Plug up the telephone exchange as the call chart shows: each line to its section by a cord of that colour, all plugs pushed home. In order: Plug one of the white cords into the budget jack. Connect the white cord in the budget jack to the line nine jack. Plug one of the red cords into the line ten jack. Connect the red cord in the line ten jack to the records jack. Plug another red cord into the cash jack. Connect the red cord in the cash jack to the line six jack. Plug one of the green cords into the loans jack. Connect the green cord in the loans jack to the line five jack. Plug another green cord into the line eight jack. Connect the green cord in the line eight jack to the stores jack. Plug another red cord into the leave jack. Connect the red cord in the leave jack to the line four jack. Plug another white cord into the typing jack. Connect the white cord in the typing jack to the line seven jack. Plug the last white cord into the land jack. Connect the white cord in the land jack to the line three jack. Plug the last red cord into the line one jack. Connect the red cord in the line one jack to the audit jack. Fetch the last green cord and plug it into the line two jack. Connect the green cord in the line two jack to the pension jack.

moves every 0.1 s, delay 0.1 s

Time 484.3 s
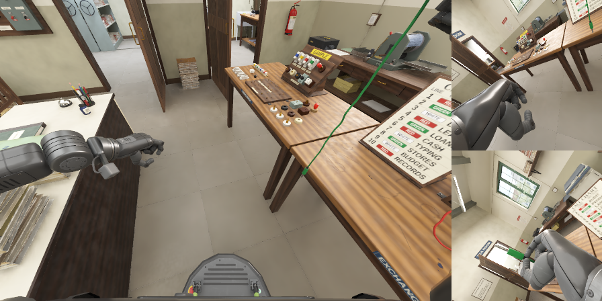C547 R579493343465479591593500536000t517537607i519552608m506545563r490543556l478542551e624561283 L438598337515596522445527420007t518469606i518437608m506457574r490460566l479461560e364546252 E500546

B543507425
B544508422
B546508419
B547508418
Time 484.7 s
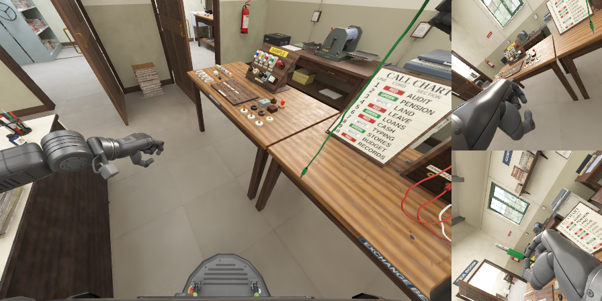C547 R579493343465479591593500536000t517537607i519552608m506545563r490543556l478542551e624561283 L438598337515596522445527420007t518469606i518437608m506457574r490460566l479461560e364546252 E500546

B548508417
B548508415
B548508416
B547508418
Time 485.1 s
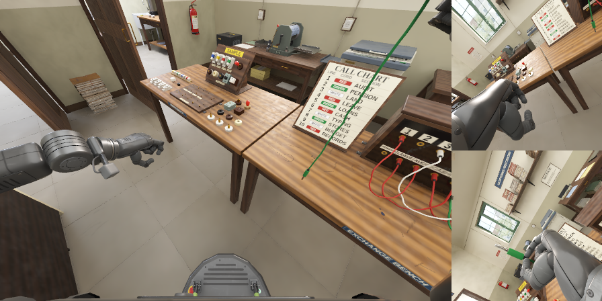C547 R579493343465480591593500536000t517537607i519552608m506545563r490543556l478542551e624561282 L438598337515596522445526420007t518469606i518437608m506457574r490460566l479461560e364546251 E500546

B548508417
B546508419
B545508421
B543508424
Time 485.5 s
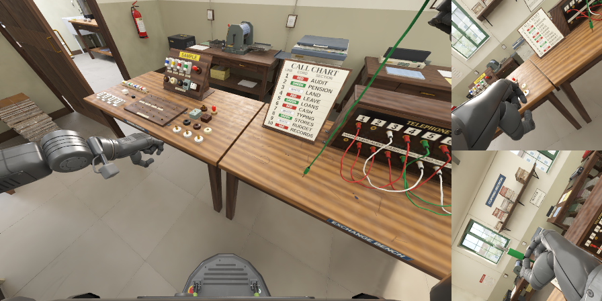C547 R579493343465479591593500536000t517537607i519552608m506545563r490543556l478542551e624561282 L438598337515596522445526420007t518469606i518437608m506457574r490460566l479461560e364546252 E500546

B542508428
B540507431
B537507435
B534506439
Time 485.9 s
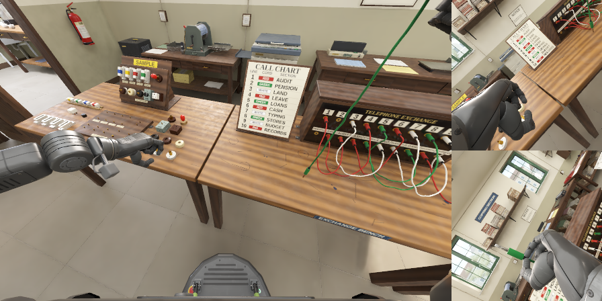C547 R579493343465480591593500536000t517537607i519552608m506545563r490543556l478542551e624561282 L438598337515596522445526420007t518469606i518437608m506457574r490460566l479461560e364546251 E500546

B532506444
B528506451
B525506456
B522505461
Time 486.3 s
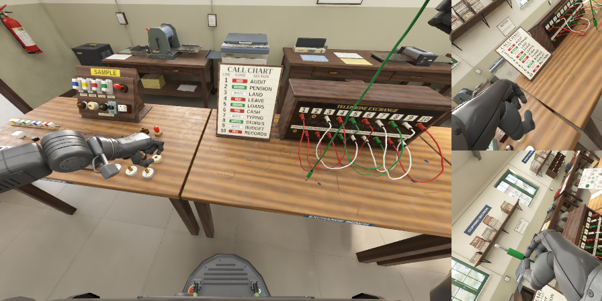C547 R579493343465480591593500536000t517537607i519552608m506545563r490543556l478542551e624561282 L438598337515596522445526420007t518469606i518437608m506457574r490460566l479461560e364546251 E500546

B518504468
B514503475
B511502481
B507501488
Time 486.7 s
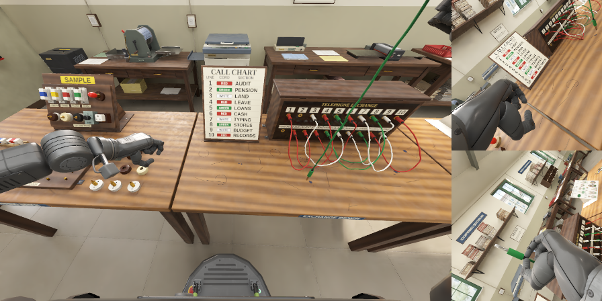C547 R579493343465480591593500536000t517537607i519552608m506545563r490543556l478542551e624561282 L438598337515596522445526420007t518469606i518437608m506457574r490460566l479461560e364546251 E500546

hold
hold
hold
hold
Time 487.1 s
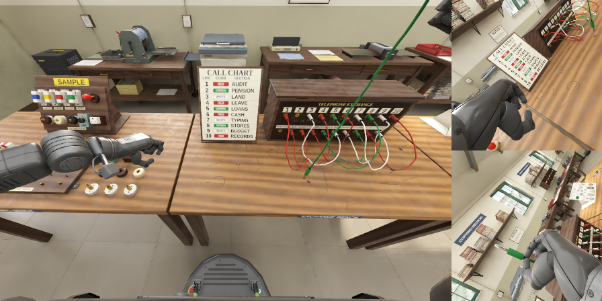C547 R579493343465479591593500536000t517537607i519552608m506545563r490543556l478542551e624561283 L438598337515596522445526420007t518469606i518437608m506457574r490460566l479461560e364546252 E500546

hold
hold
hold
hold
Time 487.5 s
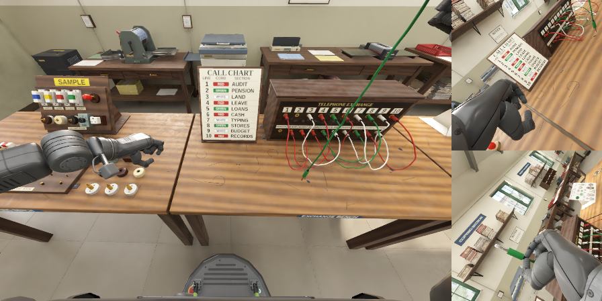C547 R579493343465479591593500536000t517537607i519552608m506545563r490543556l478542551e624561282 L438598337515596522446526420007t518469606i518437608m506457574r490460566l479461560e364546251 E500546

hold
hold
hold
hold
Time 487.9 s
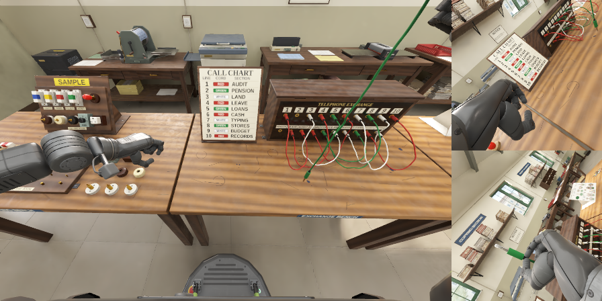C547 R579493343465479591593500536000t517537607i519552608m506545563r490543556l478542551e624561283 L438598337515596522445526420007t518469606i518437608m506457574r490460566l479461560e364546252 E500546

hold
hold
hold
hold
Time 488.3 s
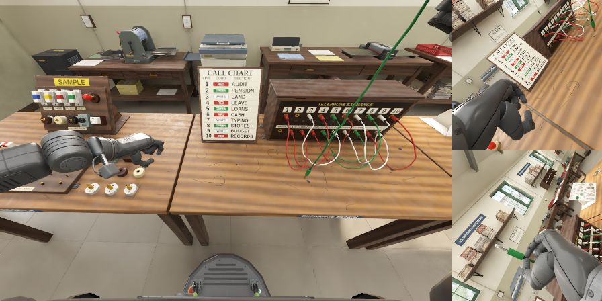C547 R579493343465479591593500536000t517537607i519552608m506545563r490543556l478542551e624561283 L438598337515596522445526420007t518469606i518437608m506457574r490460566l479461560e364546252 E500546

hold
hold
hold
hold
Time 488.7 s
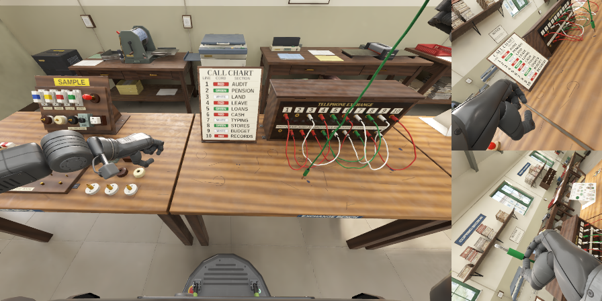C547 R579493343465479591593500536000t517537607i519552608m506545563r490543556l478542551e624561283 L438598337515596522445526420007t518469606i518437608m506457574r490460566l479461560e364546252 E500546

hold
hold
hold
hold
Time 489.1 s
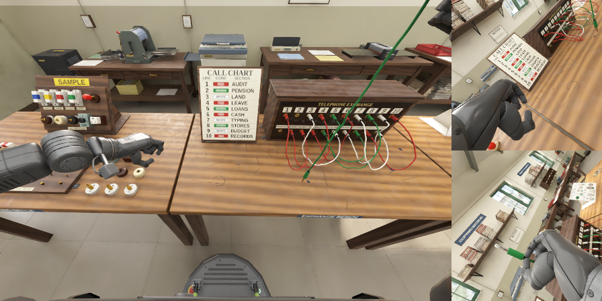C547 R579493343465479591593500536000t517537607i519552608m506545563r490543556l478542551e624561283 L438598337515596522445526420007t518469606i518437608m506457574r490460566l479461560e364546252 E500546

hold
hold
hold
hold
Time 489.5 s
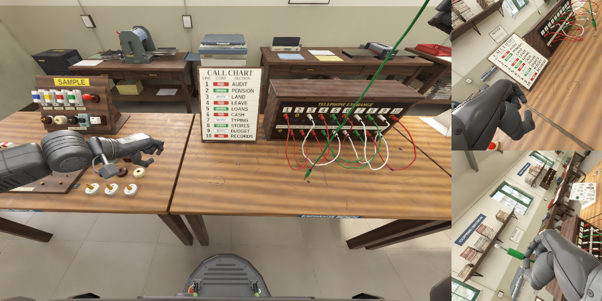C547 R579493343465479591593500536000t517537607i519552608m506545563r490543556l478542551e624561283 L438598337515596522445526420007t518469606i518437608m506457574r490460566l479461560e364546252 E500546

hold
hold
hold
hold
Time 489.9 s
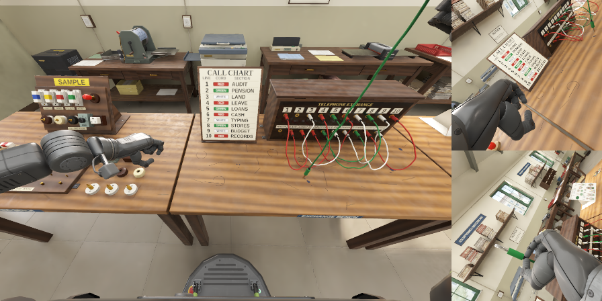C547 R579493343465479591593500536000t517537607i519552608m506545563r490543556l478542551e624561283 L438598337515596522445526420007t518469606i518437608m506457574r490460566l479461560e364546252 E500546

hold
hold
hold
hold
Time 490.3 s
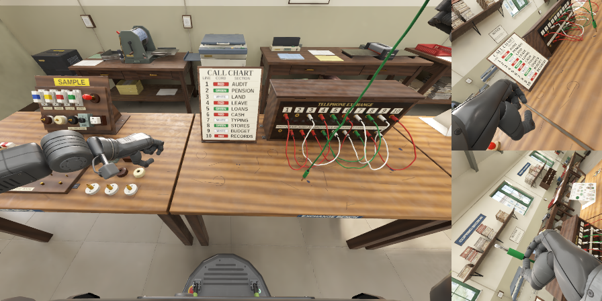C547 R579493343465479591593500536000t517537607i519552608m506545563r490543556l478542551e624561283 L438598337515596522445526420007t518469606i518437608m506457574r490460566l479461560e364546252 E500546

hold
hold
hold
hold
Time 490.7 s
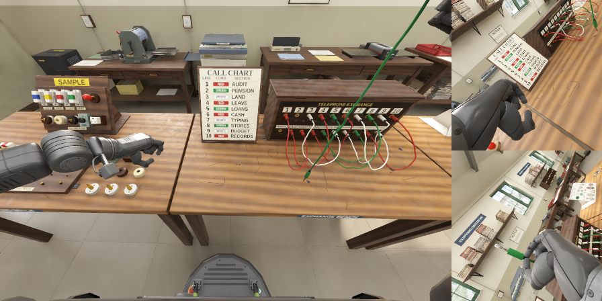C547 R579493343465479591593500536000t517537607i519552608m506545563r490543556l478542551e624561283 L438598337515596522445526420007t518469606i518437608m506457574r490460566l479461560e364546252 E500546

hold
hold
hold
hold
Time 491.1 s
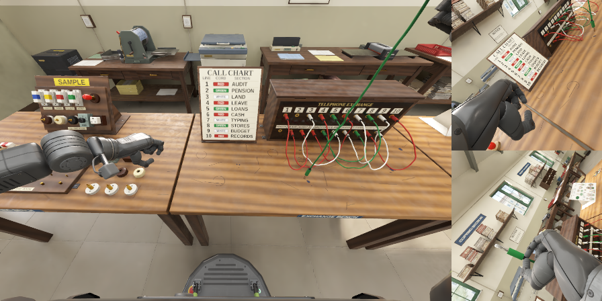C547 R579493343465479591593500536000t517537607i519552608m506545563r490543556l478542551e624561283 L438598337515596522445526420007t518469606i518437608m506457574r490460566l479461560e364546252 E500546

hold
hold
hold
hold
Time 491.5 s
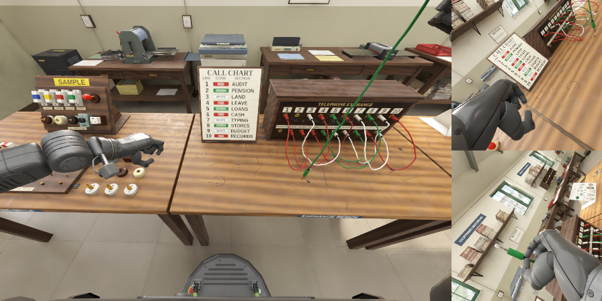C547 R579493343465479591593500536000t517537607i519552608m506545563r490543556l478542551e624561283 L438598337515596522445526420007t518469606i518437608m506457574r490460566l479461560e364546252 E500546

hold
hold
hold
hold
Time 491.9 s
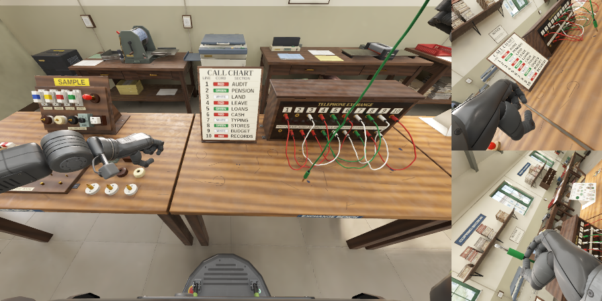C547 R579493343465479591593500536000t517537607i519552608m506545563r490543556l478542551e624561283 L438598337515596522445526420007t518469606i518437608m506457574r490460566l479461560e364546252 E500546

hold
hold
R489501504
R477503509 L501500501500500499500
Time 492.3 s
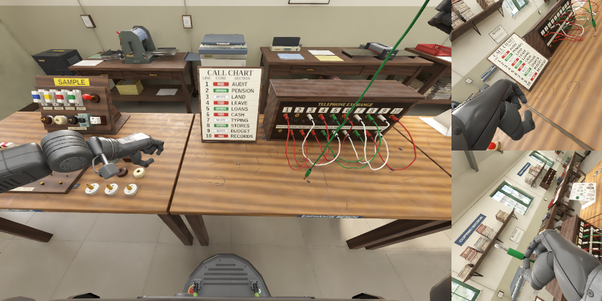C547 R578494343465479591593500536000t517537607i519552608m506545563r490543556l478542551e623561284 L438598337515596522445526420007t518469606i518437608m506457574r490460566l479461560e363546252 E500546

R465504515 L501501502
R459505518e470496536 L501502502499501499500
R456506518e469495534 L501501501499501499500
R457506517 L502501501
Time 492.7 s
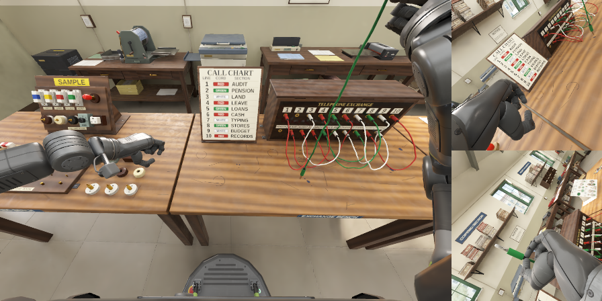C547 R562496349465479591593500536000t517537607i519552608m506545563r490543556l478542551e611560298 L439599337516596521445527421007t518469606i518437608m506457574r490460566l479461560e364546252 E500546

R457506517 L502501500499500498500
R458505517e465496526 L503501501
R458505517e464496523 L503501501500501498500
R458505517e463497521 L503500501500501498500
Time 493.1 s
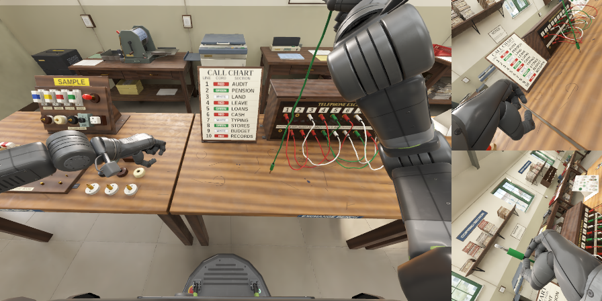C547 R544498357465479591593500535000t517537607i519552608m506545563r490543556l478542551e596559309 L440599338519596520445527421007t518469606i518437608m506457574r490460566l479461560e364546253 E500546

R457506517e463499519 L503501501499501498500
R457506516e455509518 L504501501
R459506516e449518515 L504501501499501498500
R459506517e448520511 L504501501
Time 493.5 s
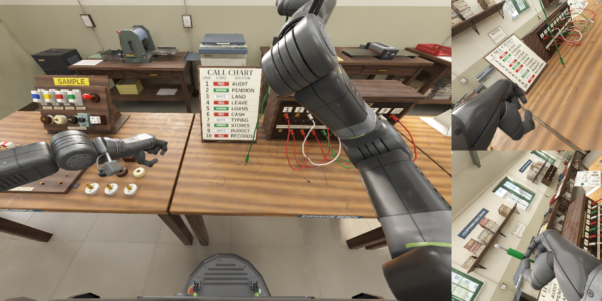C547 R525501364465480591593500536000t517537607i519552608m506545563r490543556l478542551e577562316 L441600338522596519445528421007t518469606i518437608m506457574r490460566l479461560e365546255 E500546

R460507516e453516507 L504502502499500498500
R464511515499500500500t502508496 L505502501499501498500
R478518510498500500500t502510495i502491495 L505502501499501497500
R495524505497501500500t502511495i502490494 L505501501499501497500
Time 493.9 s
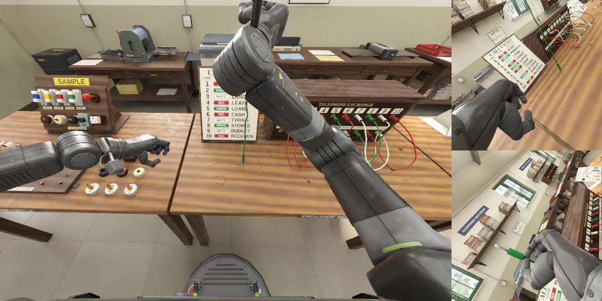C547 R511506370465481592593500536000t517537607i519552608m506545563r490543556l478542551e562567318 L443602339525595517445528421007t518469606i518437608m506457574r490460566l479461560e366545257 E500546

R508529500496501499500t501507496i501493496 L505502502499501498500
R514529497495500499500e514517494 L506502502499501498500
R516529494494498499500e519516493 L506503501499501497500
R516529492493497498500e521517491 L505503501499501497500
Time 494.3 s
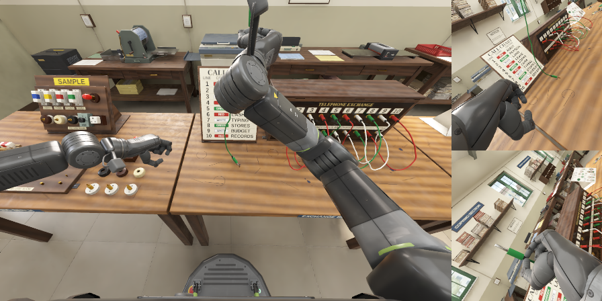C547 R514519369465488593593501536000t517536607i519552608m506545563r490543556l478542551e567574315 L445603340529594515445529422007t518469606i518437608m506457574r490460566l479461560e366545259 E500546

R520534489491495497500e526521487 L505503502499501497500
R525538486489493496500e534523482 L505502502499501497500
R529544483487491495500e541525476 L506503502498501497500
R530544482486489494500t502508496e544523471 L506503502498501497500
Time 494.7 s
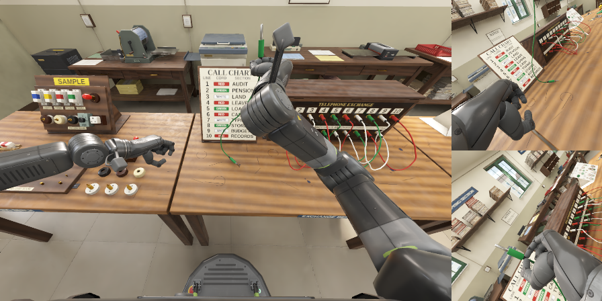C547 R523536365456504590590502544000t517536607i519552608m506545563r490543556l478542551e581584308 L446605342534593512445530422007t518469606i518437608m506457574r490460566l479461560e367545261 E500546

R530546481486489494500e546521466 L506503502499502497500
R529546481486490494500t502509495i502492495e546516463 L505503502499501497500
R528545482485491494500t501508496i501493496e544511462 L505502502499501497500
R528546482484493493500e541505461 L505502502499501497500
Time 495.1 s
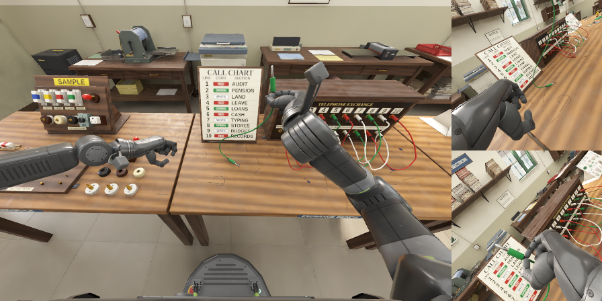C547 R535556357445526579583504556000t517537607i519552608m506545563r490543556l478542551e600591294 L448606343538592510445531422007t518469606i518437608m506457574r490460566l479461560e367546264 E500546

R527546483483495493500t502509495i502492495e537499464 L505503502498501497500
R526546484482498492500t502508496i502493496e534491468 L505503502499501497500
R525547485481500491500t502509495i502492495e524491475 L504503502499501497500
R524547485480503490500t501508496e517494482 L503502503499501497500
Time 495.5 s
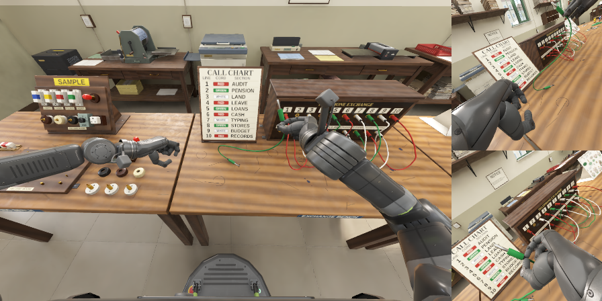C547 R545576350446550568581509558000t517537607i522552608m506545563r490543556l478542551e614590280 L450608344542590508445532423007t518469606i518437608m506457574r490460566l479461560e368549266 E500546

R523549485479506489500i499494496e508498490 L503503502498501498500
R523548487478508488500t501509495i497493495 L504502502499501498500
R522549488477510486500t501507496i497494496m500500501 L504502502499501498500
R521549488477511486500t502506497i500494496m500499502r500499502l501499501 L503503501499501498500
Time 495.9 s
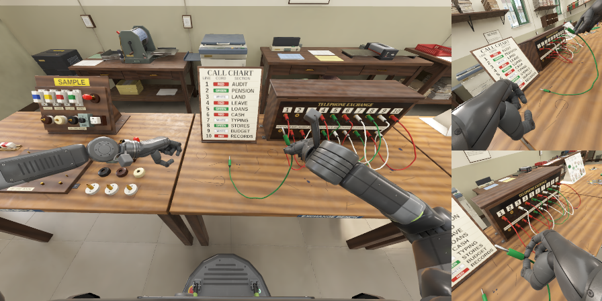C547 R556598344464577552588510546000t516537606i519552608m507545563r490543556l478542551e616590278 L452609345545589505445532423007t518469606i518437608m506457574r490460566l479461560e368551268 E500546

R517544490479511487500t502507497m500499503l501499502e495495513 L503501502499501498500
R514539492481510488500i502493496r500499502e504472520 L502501501
R516538495482511488500t502509496i501492495m500500502r500500502l500499502e505460526 L502501501500500498500
R520543500482515489500e497465528 L503501501500501498500
